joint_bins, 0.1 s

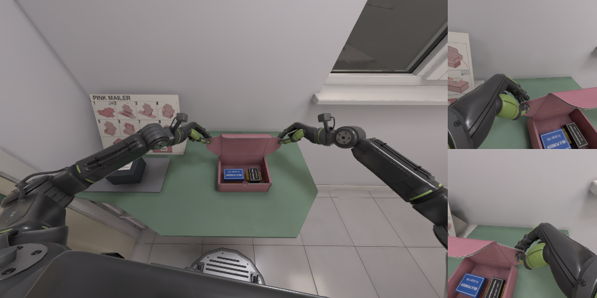R joints 55 51 -59 91 87 -40 36, 571 -158 961, -5 70 -71, 100 7 0, 3, tips 15 36 124, 24 52 126, 6 55 126, -10 40 66, -21 39 59. L joints 41 54 -48 114 45 -46 83, 526 144 963, 16 -69 -71, -97 -23 0, 5, tips 15 -36 125, 24 -55 126, 6 -55 126, -10 -41 66, -21 -39 60. Torso joints 437. Base. Head 9 49. Camera 101 12 1404, 65 10 -75, 15 -99 0

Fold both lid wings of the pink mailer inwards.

128 128 128 128 128 128 128 1 128 130 128 128 128 128 128 127 128 128 128 128 128 128 128 128 128 128 128 128 128 128 0 128 127 128 128 128 128 128 129 128 128 128 128 128 128 128 128 128 128 128 128 128
